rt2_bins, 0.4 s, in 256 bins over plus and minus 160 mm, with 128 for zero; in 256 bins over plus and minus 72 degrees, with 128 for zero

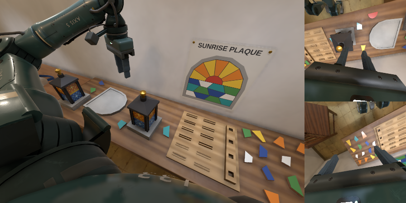R 373 -303 393, 0 0 -100, 0 100 0, 110. L 340 392 305, 0 0 -100, 20 98 0, 40. Base. Head 39 42. Camera 94 52 522, 57 46 -67, 63 -78 0

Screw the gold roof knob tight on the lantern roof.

1 128 128 128 128 128 128 0 128 128 128 128 128 128 162 128 128 128 128 128
